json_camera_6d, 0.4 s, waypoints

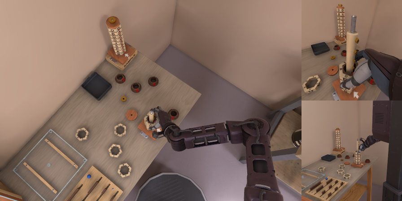R 6 85 964, -57 18 80, 14 -94 31, 69, tips 13 -1 104, 20 80 105, 5 80 105, -9 35 51, -18 33 47. Base. Camera 1083, 0 -32 -95
{"arm": {"position": [0.006, 0.085, 0.964], "rotation": [-0.806, -0.292, -0.514, 0.141, -0.939, 0.313], "gripper": 0.069, "thumb": [0.013, -0.001, 0.104], "index": [0.020, 0.080, 0.105], "middle": [0.005, 0.080, 0.105], "ring": [-0.009, 0.035, 0.051], "little": [-0.018, 0.033, 0.047]}, "base": [0.000, 0.000, 0.000]}

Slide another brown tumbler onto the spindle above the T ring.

{"arm": {"position": [0.056, 0.075, 0.967], "rotation": [-0.808, -0.281, -0.518, 0.126, -0.941, 0.313], "gripper": 0.066, "thumb": [0.013, 0.001, 0.104], "index": [0.020, 0.078, 0.105], "middle": [0.005, 0.077, 0.105], "ring": [-0.009, 0.034, 0.055], "little": [-0.017, 0.033, 0.048]}, "base": [0.000, 0.000, 0.000]}
